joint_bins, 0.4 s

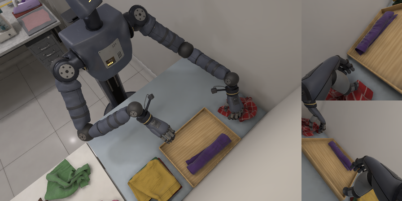R joints 31 24 -43 118 11 -79 38, 542 -66 952, 25 6 -97, 94 24 26, 60, tips 15 9 125, 21 84 125, 4 84 126, -13 84 121, -28 87 110. L joints 49 27 -29 55 55 -60 -27, 706 287 862, 2 -1 -100, -88 47 -2, 34, tips 15 -23 124, 21 -71 126, 4 -71 126, -13 -72 122, -28 -74 109. Torso joints 728. Base. Camera 736 -277 1835, -38 29 -88, 71 70 -8

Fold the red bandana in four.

128 128 128 128 128 128 128 160 128 128 128 128 128 128 128 128 128 128 128 128 128 128 128 134 117 129 93 144 135 82 89 128 128 128 128 128 128 128 128 128 128 128 128 128 128 128 128 128 128 128
